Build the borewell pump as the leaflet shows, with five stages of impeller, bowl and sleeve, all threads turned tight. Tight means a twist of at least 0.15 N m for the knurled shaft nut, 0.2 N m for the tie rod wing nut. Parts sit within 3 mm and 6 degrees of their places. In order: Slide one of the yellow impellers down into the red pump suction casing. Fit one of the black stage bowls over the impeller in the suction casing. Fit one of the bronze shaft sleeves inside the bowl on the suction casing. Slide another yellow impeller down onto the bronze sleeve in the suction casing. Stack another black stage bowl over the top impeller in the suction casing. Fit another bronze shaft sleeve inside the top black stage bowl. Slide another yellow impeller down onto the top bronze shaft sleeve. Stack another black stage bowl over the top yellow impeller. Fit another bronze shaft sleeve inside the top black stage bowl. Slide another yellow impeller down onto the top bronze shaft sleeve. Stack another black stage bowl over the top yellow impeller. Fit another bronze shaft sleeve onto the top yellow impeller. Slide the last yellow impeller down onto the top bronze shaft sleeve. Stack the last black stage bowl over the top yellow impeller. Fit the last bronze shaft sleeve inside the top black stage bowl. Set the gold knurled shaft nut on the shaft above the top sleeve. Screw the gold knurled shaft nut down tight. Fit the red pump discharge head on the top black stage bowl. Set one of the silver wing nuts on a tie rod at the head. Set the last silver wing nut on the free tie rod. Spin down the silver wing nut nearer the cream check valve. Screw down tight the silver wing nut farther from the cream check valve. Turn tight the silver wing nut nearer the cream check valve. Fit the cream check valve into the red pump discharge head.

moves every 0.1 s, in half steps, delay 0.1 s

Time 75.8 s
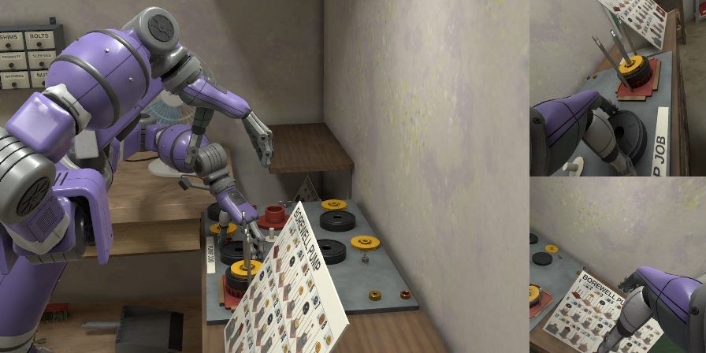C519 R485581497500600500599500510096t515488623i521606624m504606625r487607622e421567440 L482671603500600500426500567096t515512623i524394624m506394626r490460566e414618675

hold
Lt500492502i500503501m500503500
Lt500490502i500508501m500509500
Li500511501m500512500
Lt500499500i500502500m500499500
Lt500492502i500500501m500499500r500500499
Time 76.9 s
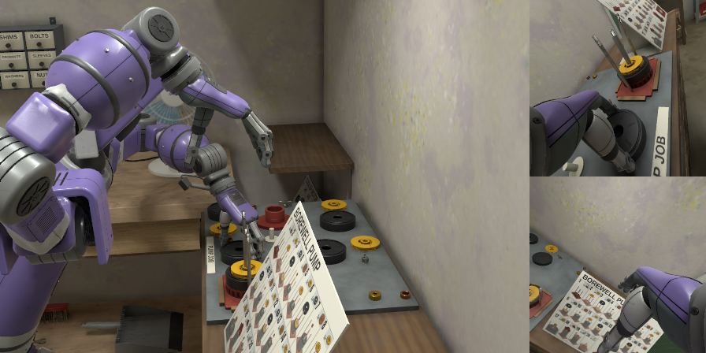C519 R485581497500600500599500510096t515488623i521606624m504606625r487607622e421567440 L482670603500600500426500567089t515503625i524398626m506399626r490460563e414617675

L501410496i499510502r500500497
L502398492t500483502i499508502r500499497
L502394486499500502500
L503398478i499509502r500499498
Re500500500 L506400468e551464485
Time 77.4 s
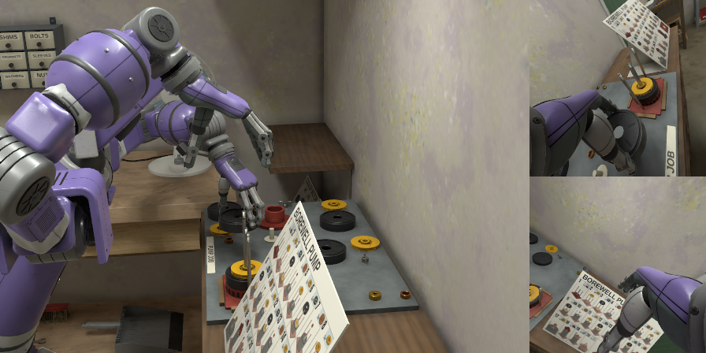C519 R485581497500600500599500510096t515488623i521606624m504606625r487607622e421567439 L482646602500600500426500567089t515504625i524399626m506400625r490459558e417611674

L509416446500498500500t501484502r500499498
L512438422
L514472408500498500500
L517494400500498500500e591468445
L515504398500498500500
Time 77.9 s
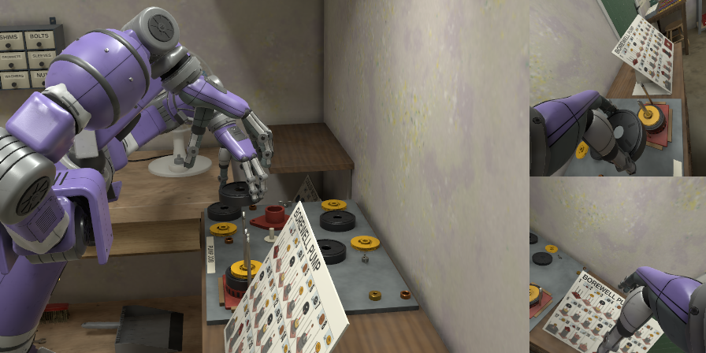C519 R485581497500600500599500510096t515488623i521606624m504606625r487607622e421567439 L485627585500600500425500566089t515504625i524399626m506400625r490458556e437602666

L514506404
L511506424498498499500
L509504452
L503502478
hold
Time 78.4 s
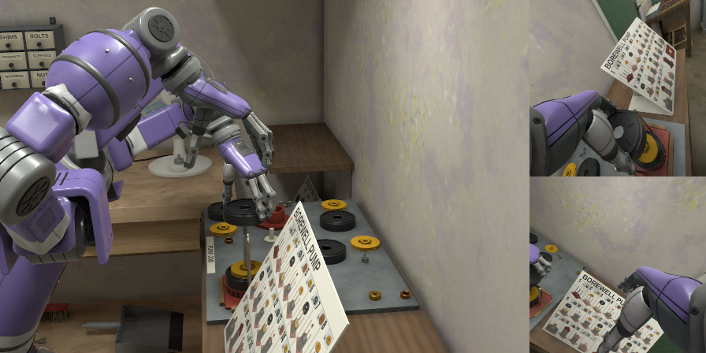C519 R485581497500600500599500510096t515488623i521606624m504606625r487607622e421567439 L488629563499600500424499564089t515504625i524399626m506400625r490458556e456597651

hold
hold
L499512502
L499528502
L499550502
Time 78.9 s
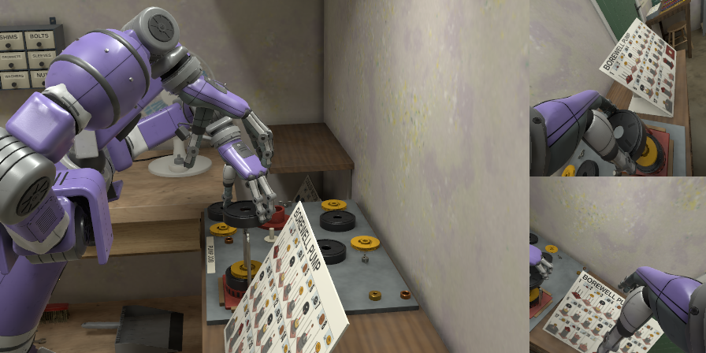C519 R485581497500600500599500510096t515488623i521606624m504606625r487607622e421567439 L488630562500600500424500565089t515504625i524399626m506400625r490458556e456597651

L501566503e500530508
L502576501e500534506
L500578500e501538504
L498570499
L500556500
